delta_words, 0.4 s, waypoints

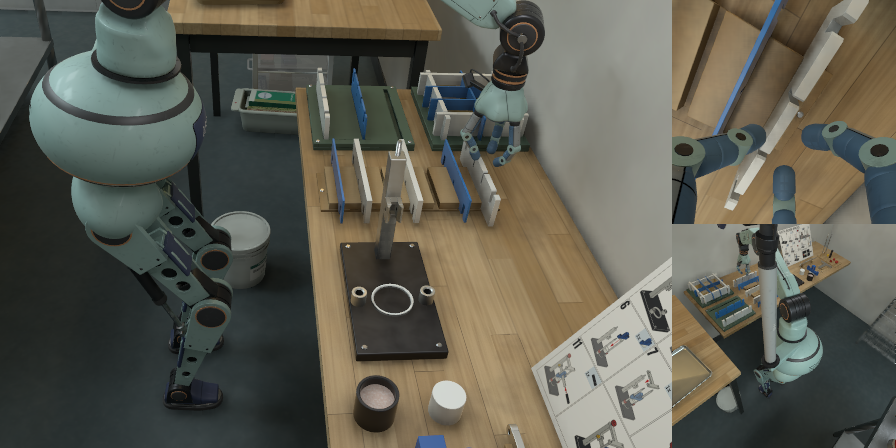R 343 679 1053, 0 100 0, 100 0 9, 31, tips 0 -24 146, 21 12 146, -20 12 147. Base. Camera 1556, 4 64 77, 100 -7 0

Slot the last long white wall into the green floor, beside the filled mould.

R left 1 down 15 away 3 tipaway 1 tipleft 1 close 6t500502500i498500500m502499500 B500500500
